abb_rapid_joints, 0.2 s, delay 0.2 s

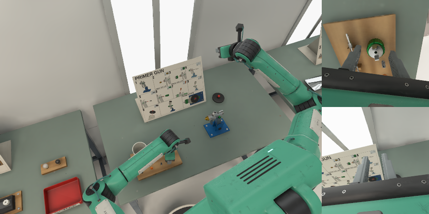R joints 41 65 -18 114 -135 83 42, 635 -484 447, 75 -20 -63, -26 -97 0, 26. L joints 53 10 -86 95 -126 90 -35, 450 -65 61, 0 0 -100, -87 48 0, 58. Torso joints 817. Base. Camera 114 189 1180, 46 -29 -84, -55 -84 -1
T_ROB_R: MoveAbsJ [41.1,64.6,-18.3,114.3,-135.1,83.4,41.8], vmax, fine, tool0;
T_ROB_R: g_MoveTo 26.2;
T_ROB_L: MoveAbsJ [53.3,10.3,-85.9,95.4,-126.2,90.4,-35.4], vmax, fine, tool0;
T_ROB_L: g_MoveTo 58.0;
Set_torso [817.2];
Set_base [0.0,0.0,0.0];

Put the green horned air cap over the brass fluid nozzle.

T_ROB_L: MoveAbsJ [52.1,10.1,-87.3,93.5,-127.9,88.1,-35.9], vmax, fine, tool0;
Set_base [0.0,0.1,0.0];
